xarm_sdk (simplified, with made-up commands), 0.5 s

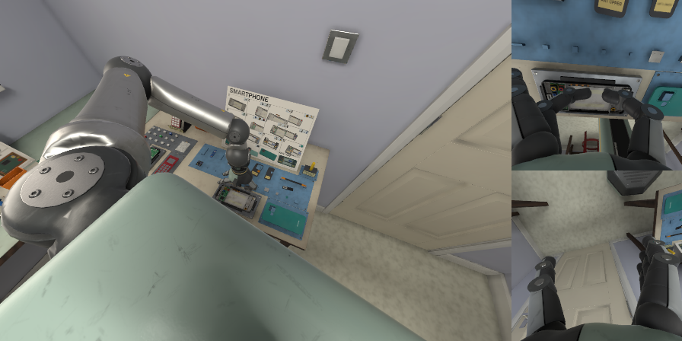R 396 -398 1214, 0 0 -100, 0 100 0, 126, tips 0 -75 145, 23 74 147, 0 74 147, -23 74 147. L 357 266 832, 0 -1 -100, 18 -98 1, 14, tips 0 17 129, 23 -102 129, 0 -15 131, -23 -102 129. Base. Head 33 58. Camera 111 38 1502, 44 29 -85, 55 -84 0
right.set_servo_cartesian([396.2, -397.7, 1214.2, -180.0, -0.1, 180.0])
right.set_gripper_position(850)
right.move_thumb(0.0, -75.3, 145.1)
right.move_index(23.0, 73.6, 146.7)
right.move_middle(0.0, 73.6, 146.7)
right.move_ring(-23.0, 73.6, 146.7)
left.set_servo_cartesian([357.3, 266.0, 831.9, 179.6, 0.1, 10.6])
left.set_gripper_position(93)
left.move_thumb(0.0, 16.6, 129.2)
left.move_index(23.0, -102.1, 129.5)
left.move_middle(0.0, -15.0, 131.1)
left.move_ring(-23.0, -102.4, 129.1)
base.move(0.0, 0.0, 0.0)
head.move(33.1, 58.0)

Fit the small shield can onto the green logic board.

right.set_servo_cartesian([396.1, -398.7, 1214.0, -180.0, -0.1, 180.0])
left.set_servo_cartesian([415.5, 156.5, 824.7, 179.7, 0.1, 10.6])
left.set_gripper_position(94)
left.move_thumb(0.0, 16.8, 129.1)
left.move_index(23.0, -102.0, 129.6)
left.move_middle(0.0, -15.1, 131.1)
left.move_ring(-23.0, -102.3, 129.2)
